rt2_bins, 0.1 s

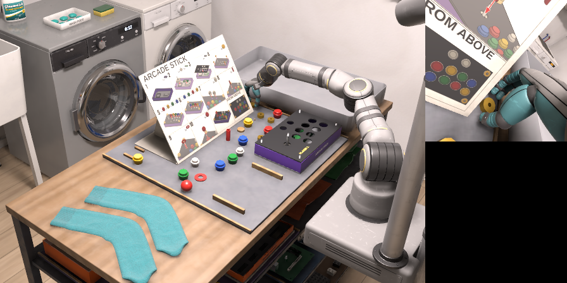R 644 -242 35, 0 0 -100, 95 -30 0, 36, tips 13 15 104, 18 64 105, 3 64 105. Base. Camera -302 1236 1023, 50 -66 -55, -79 -61 1

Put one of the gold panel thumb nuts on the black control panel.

0 128 128 126 128 128 128 140 128 128 128 128 128 128 128 128 128 128 128 128
